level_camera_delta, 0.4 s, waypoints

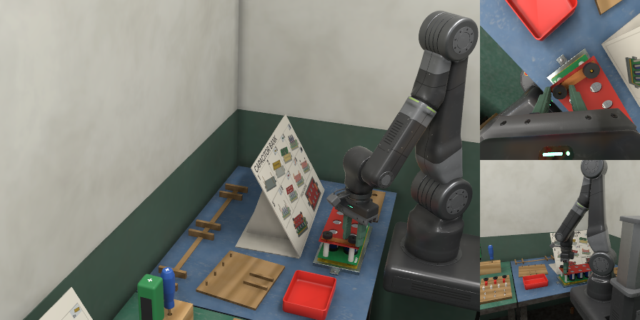R 319 887 1370, 0 100 0, -62 0 79, 35. Base. Camera 1766, 1 43 90, 100 -2 0

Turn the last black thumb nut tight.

R500500501500402500500 B500500500
